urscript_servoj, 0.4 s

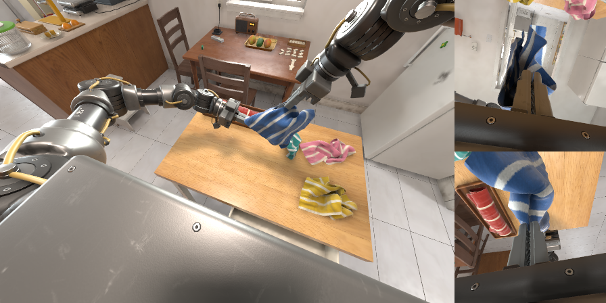R joints 115 16 -96 100 -65 20 91, 520 -13 1218, 8 35 -93, -100 2 -8, 3. L joints 68 46 -89 98 -14 34 61, 530 89 1086, 0 -98 -19, 100 0 0, 2. Torso joints 839. Base. Camera 115 27 1520, 50 20 -84, 37 -93 0
servoj([2.0014, 0.2862, -1.6715, 1.7447, -1.1347, 0.3410, 1.5920]) # right
rq_move(248) # right
servoj([1.1830, 0.8107, -1.5450, 1.7059, -0.2365, 0.5917, 1.0606]) # left
rq_move(251) # left
set_torso([0.839])
set_base([0.000, 0.000, 0.0000])

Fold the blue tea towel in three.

servoj([1.9396, 0.3887, -1.6327, 1.7960, -1.0602, 0.3221, 1.5709]) # right
rq_move(250) # right
servoj([1.4034, 0.8856, -1.5637, 1.8236, -0.4748, 0.5058, 1.1459]) # left
set_base([0.000, 0.000, 0.0003])
